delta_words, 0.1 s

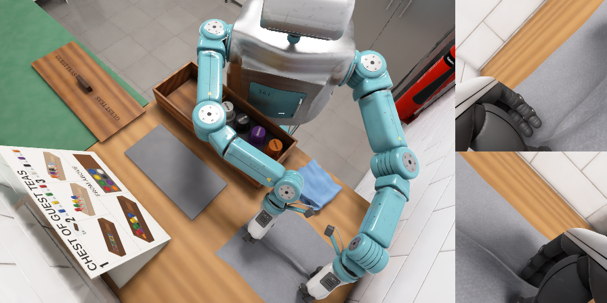R 121 829 123, 1 100 0, -70 0 -71, 25, tips 15 26 124, 21 66 126, 4 65 125. L 264 829 -20, 0 100 -1, 70 1 71, 24, tips 15 -25 124, 21 -65 125, 4 -63 125. Base. Camera 844, 3 90 43, 100 -3 0

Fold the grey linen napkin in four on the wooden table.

R right 2 down 4 away 2 tipaway 0 close 9t500505500i500494500m500496500 L right 3 down 6 away 2 tipaway 0 close 7t500496500i500505500m500505500 B500500500
